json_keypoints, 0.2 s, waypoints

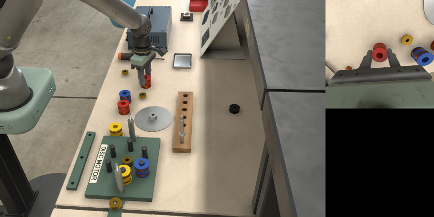R 522 145 32, 0 0 -100, -34 -94 -1, 41. Camera 726 -932 782, -10 76 -64, 99 10 -4
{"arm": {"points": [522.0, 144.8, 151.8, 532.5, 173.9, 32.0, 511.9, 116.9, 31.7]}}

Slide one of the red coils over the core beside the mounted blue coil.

{"arm": {"points": [524.9, 139.7, 170.8, 533.9, 164.1, 51.0, 516.3, 116.6, 50.7]}}
